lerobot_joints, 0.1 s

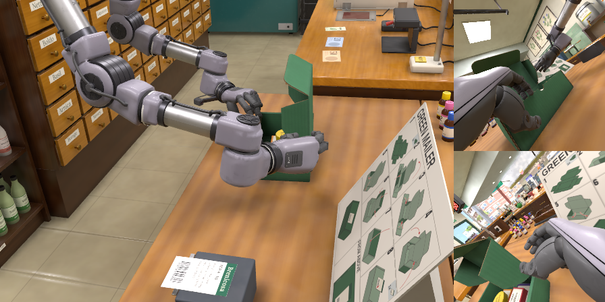R joints 23 9 58 90 -61 -13, 578 -112 988, -8 96 -26, 100 9 0, 26, tips 15 27 124, 22 68 125, 5 67 125, -11 40 66, -27 38 59. L joints -18 3 93 101 -39 -105, 394 85 901, 56 -46 -69, -54 42 -73, 45, tips 15 -17 124, 23 -77 125, 5 -77 125, -11 -40 66, -27 -37 59. Torso joints 641. Base. Camera 739 -1061 1504, -30 82 -49, 95 31 -6
{"right_j1.pos": 23.0, "right_j2.pos": 8.7, "right_j3.pos": 57.6, "right_j4.pos": 89.5, "right_j5.pos": -60.6, "right_j6.pos": -12.7, "right_grip.pos": 27, "right_thumb_x.pos": 15.1, "right_thumb_y.pos": 26.7, "right_thumb_z.pos": 124.5, "right_index_x.pos": 22.3, "right_index_y.pos": 67.6, "right_index_z.pos": 125.2, "right_middle_x.pos": 5.0, "right_middle_y.pos": 67.2, "right_middle_z.pos": 125.3, "right_ring_x.pos": -11.3, "right_ring_y.pos": 39.9, "right_ring_z.pos": 65.8, "right_little_x.pos": -27.1, "right_little_y.pos": 37.7, "right_little_z.pos": 59.3, "left_j1.pos": -18.3, "left_j2.pos": 2.5, "left_j3.pos": 93.4, "left_j4.pos": 100.7, "left_j5.pos": -38.5, "left_j6.pos": -105.2, "left_grip.pos": 47, "left_thumb_x.pos": 14.9, "left_thumb_y.pos": -17.0, "left_thumb_z.pos": 124.1, "left_index_x.pos": 23.2, "left_index_y.pos": -77.0, "left_index_z.pos": 125.1, "left_middle_x.pos": 5.0, "left_middle_y.pos": -76.7, "left_middle_z.pos": 125.2, "left_ring_x.pos": -11.3, "left_ring_y.pos": -40.3, "left_ring_z.pos": 65.7, "left_little_x.pos": -27.0, "left_little_y.pos": -37.5, "left_little_z.pos": 59.3, "t1.pos": 641.3, "forward.pos": 0.0, "left.pos": 0.0, "turn_left.pos": 0.0}

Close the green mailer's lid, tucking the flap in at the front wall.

{"right_j1.pos": 22.7, "right_j2.pos": 8.7, "right_j3.pos": 58.2, "right_j4.pos": 89.4, "right_j5.pos": -60.6, "right_j6.pos": -12.4, "right_grip.pos": 27, "right_thumb_x.pos": 15.3, "right_thumb_y.pos": 26.8, "right_thumb_z.pos": 124.1, "right_index_x.pos": 22.3, "right_index_y.pos": 67.9, "right_index_z.pos": 125.0, "right_middle_x.pos": 5.0, "right_middle_y.pos": 67.6, "right_middle_z.pos": 125.5, "right_ring_x.pos": -11.5, "right_ring_y.pos": 40.0, "right_ring_z.pos": 65.6, "right_little_x.pos": -27.2, "right_little_y.pos": 37.7, "right_little_z.pos": 59.0, "left_j1.pos": -18.4, "left_j2.pos": 2.2, "left_j3.pos": 93.0, "left_j4.pos": 98.5, "left_j5.pos": -38.2, "left_j6.pos": -104.4, "left_grip.pos": 31, "left_thumb_x.pos": 15.0, "left_thumb_y.pos": -17.0, "left_thumb_z.pos": 124.1, "left_index_x.pos": 21.2, "left_index_y.pos": -55.1, "left_index_z.pos": 119.6, "left_middle_x.pos": 5.0, "left_middle_y.pos": -76.2, "left_middle_z.pos": 124.6, "left_ring_x.pos": -11.6, "left_ring_y.pos": -40.3, "left_ring_z.pos": 65.0, "left_little_x.pos": -27.2, "left_little_y.pos": -37.6, "left_little_z.pos": 58.8, "t1.pos": 640.6, "forward.pos": 0.0, "left.pos": 0.1, "turn_left.pos": 0.0}
